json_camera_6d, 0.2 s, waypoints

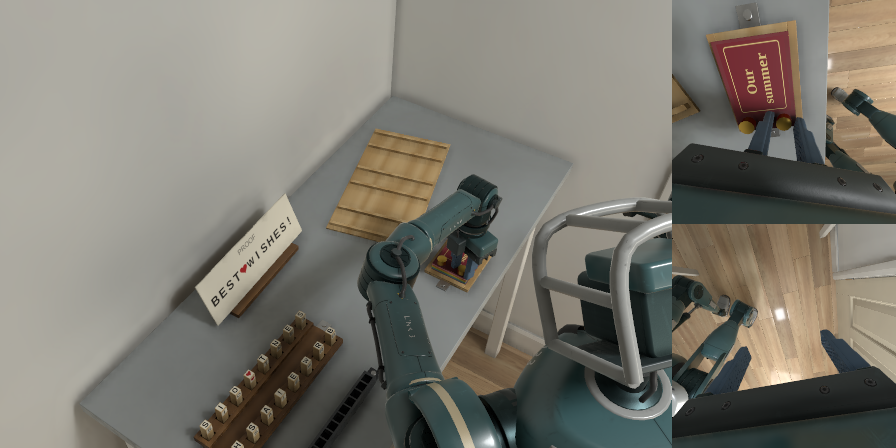R 579 107 1301, 0 69 72, 56 -60 57, 95. L 263 90 1457, 0 70 72, 59 58 -56, 28. Base. Camera 1155, 0 -69 -72
{"right": {"position": [0.579, 0.107, 1.301], "rotation": [-0.826, -0.406, 0.391, 0.564, -0.596, 0.572], "gripper": 0.095}, "left": {"position": [0.263, 0.090, 1.457], "rotation": [0.810, -0.420, 0.408, 0.586, 0.582, -0.564], "gripper": 0.028}, "base": [0.000, 0.000, 0.000]}

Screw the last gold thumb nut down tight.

{"right": {"position": [0.579, 0.107, 1.301], "rotation": [-0.826, -0.406, 0.392, 0.564, -0.595, 0.572], "gripper": 0.095}, "left": {"position": [0.263, 0.090, 1.457], "rotation": [0.416, -0.651, 0.635, 0.909, 0.300, -0.288], "gripper": 0.028}, "base": [0.000, 0.000, 0.000]}
